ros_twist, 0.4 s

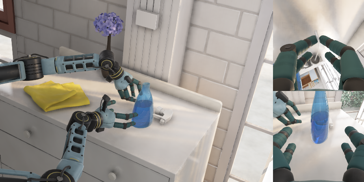R 615 151 107, 81 54 -22, 55 -83 0, 96, tips 19 -56 131, 19 56 131, -19 56 131, -19 -56 131. L 723 355 47, 60 -4 -80, 63 64 44, 0, tips 19 8 131, 19 -8 131, -19 -21 131, -19 21 131. Camera 307 -937 862, 27 82 -50, 96 -26 9

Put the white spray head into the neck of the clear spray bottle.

right_twist: {linear: {x: 0.000, y: 0.000, z: 0.000}, angular: {x: 0.00, y: 0.00, z: 0.00}}
right_gripper: {position: 0.096}
right_thumb: {thumb_x: 0.000, thumb_y: 0.000, thumb_z: 0.000}
right_index: {index_x: 0.000, index_y: 0.000, index_z: 0.000}
right_middle: {middle_x: 0.000, middle_y: 0.000, middle_z: 0.000}
right_ring: {ring_x: 0.000, ring_y: 0.000, ring_z: 0.000}
left_twist: {linear: {x: 0.000, y: 0.000, z: 0.000}, angular: {x: -0.02, y: -0.01, z: 0.00}}
left_gripper: {position: 0.000}
left_thumb: {thumb_x: 0.000, thumb_y: 0.000, thumb_z: 0.000}
left_index: {index_x: 0.000, index_y: 0.000, index_z: 0.000}
left_middle: {middle_x: 0.000, middle_y: 0.000, middle_z: 0.000}
left_ring: {ring_x: 0.000, ring_y: 0.000, ring_z: 0.000}
